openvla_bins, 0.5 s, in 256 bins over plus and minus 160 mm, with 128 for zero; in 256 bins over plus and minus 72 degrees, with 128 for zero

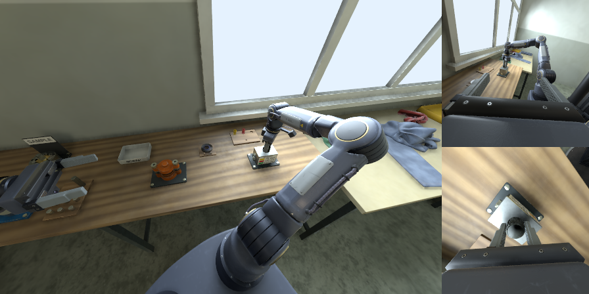R 246 3 784, 0 69 72, -54 61 -58, 38. L -341 67 370, 92 -23 32, 39 57 -72, 110. Base. Camera 675, 0 -69 -72

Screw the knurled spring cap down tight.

128 128 128 128 145 146 56 128 128 128 128 128 128 255 128 128 128
